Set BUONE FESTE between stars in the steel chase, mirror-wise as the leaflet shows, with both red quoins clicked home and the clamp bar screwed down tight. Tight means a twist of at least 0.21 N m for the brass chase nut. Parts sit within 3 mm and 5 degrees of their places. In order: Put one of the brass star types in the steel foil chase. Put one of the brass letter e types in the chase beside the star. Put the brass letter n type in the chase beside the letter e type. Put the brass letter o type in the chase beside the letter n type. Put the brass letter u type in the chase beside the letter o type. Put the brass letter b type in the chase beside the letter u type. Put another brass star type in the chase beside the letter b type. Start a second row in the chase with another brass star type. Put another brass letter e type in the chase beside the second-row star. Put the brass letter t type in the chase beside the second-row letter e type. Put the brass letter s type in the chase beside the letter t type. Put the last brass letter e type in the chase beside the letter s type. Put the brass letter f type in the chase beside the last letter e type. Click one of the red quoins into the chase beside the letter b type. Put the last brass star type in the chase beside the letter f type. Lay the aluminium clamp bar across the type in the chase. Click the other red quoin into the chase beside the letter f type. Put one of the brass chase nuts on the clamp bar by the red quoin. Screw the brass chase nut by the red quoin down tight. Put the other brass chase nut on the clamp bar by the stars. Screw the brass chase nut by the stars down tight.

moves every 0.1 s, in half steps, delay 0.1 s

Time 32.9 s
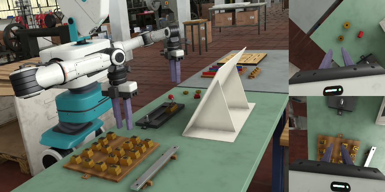C517 R467613511502600500586499449033e401552474 L532610654500600500543500410038e497557718

R427500392
R425502392499498503500
R428502394
R430500395
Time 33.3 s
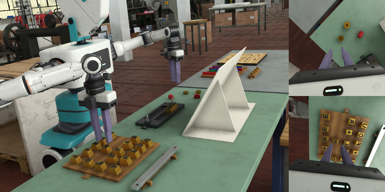C517 R450613488501600501586499449033e377559475 L532610654500600500543500410038e497557718

R443508415
R464524450
R484526476
R494514490
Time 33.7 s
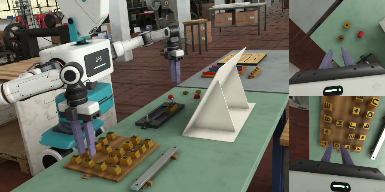C517 R442616476501600500586499449033e367563478 L532610654500600501543501410038e497557718

R498504496
R502502499
hold
hold
